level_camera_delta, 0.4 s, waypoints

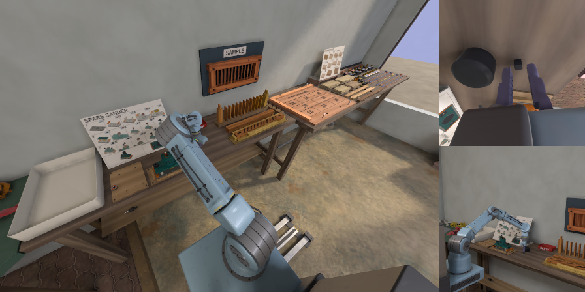R -146 657 690, 0 100 0, 83 0 -56, 21. Base. Camera 683, 0 70 72, 100 0 0

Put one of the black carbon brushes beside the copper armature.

R501516498500502500500
